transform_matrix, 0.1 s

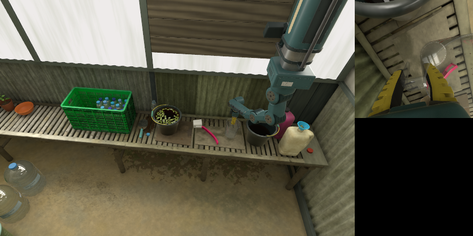R 334 117 163, 0 0 -100, -99 17 0, 45. Base. Camera -971 464 1520, 69 8 -72, 11 -99 0
matrix: -0.168 -0.986 -0.002 0.334 -0.986 0.168 0.001 0.117 -0.001 0.003 -1.000 0.163; gripper: 0.045
base: 0.000 0.000 0.000

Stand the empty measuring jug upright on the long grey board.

matrix: -0.168 -0.986 -0.008 0.334 -0.986 0.168 0.001 0.117 0.001 0.008 -1.000 0.163; gripper: 0.034
